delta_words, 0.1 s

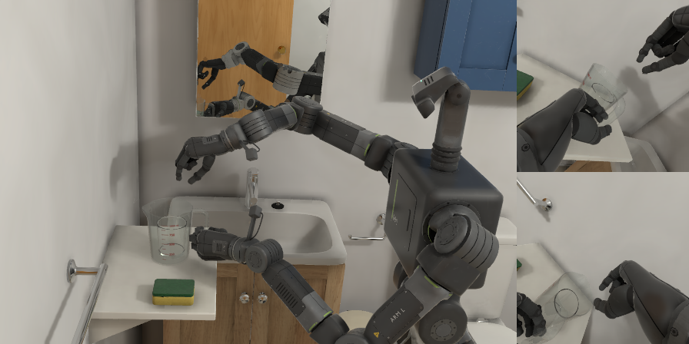R -152 587 1362, -42 90 11, -88 -38 -28, 8, tips 15 31 124, 16 63 126, 6 44 75, -10 40 66, -21 39 59. L -94 728 1347, -24 24 94, 97 5 24, 12, tips 15 -33 125, 18 -60 126, 3 -61 126, -13 -59 121, -28 -56 109. Camera 808, 2 38 92, 100 -6 0

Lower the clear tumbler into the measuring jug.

R right 26 up 23 away 17 tipaway 0 close 1t500500500i500500500m500500500r500500500l500500500 L up 1 near 1 tipaway 0 open 10t500506499i501494499m500495499r500494500l500492500
